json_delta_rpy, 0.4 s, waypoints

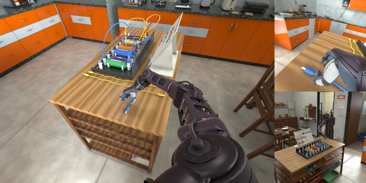R 503 -316 33, -26 41 -87, 86 51 -2, 15, tips 14 20 90, 14 58 91, 6 37 63, -8 34 56, -18 33 50. Base. Head -41 46. Camera 112 -56 609, 53 -45 -72, -65 -76 0

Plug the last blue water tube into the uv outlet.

{"arm": {"position": {"x": -20.8, "y": 17.3, "z": -31.8}, "rotation": {"roll": 3.1, "pitch": 2.0, "yaw": 0.5}, "thumb": {"thumb_x": -0.1, "thumb_y": 0.2, "thumb_z": 0.0}, "index": {"index_x": -0.1, "index_y": -0.1, "index_z": 0.0}, "middle": {"middle_x": 0.0, "middle_y": 0.0, "middle_z": 0.1}, "ring": {"ring_x": -0.1, "ring_y": -0.3, "ring_z": -0.4}, "little": {"little_x": -0.1, "little_y": 0.0, "little_z": -0.3}}, "base": {"forward": 0.0, "left": -0.1, "turn_left": 0.0}, "head": {"pan": 0.1, "tilt": 0.0}}
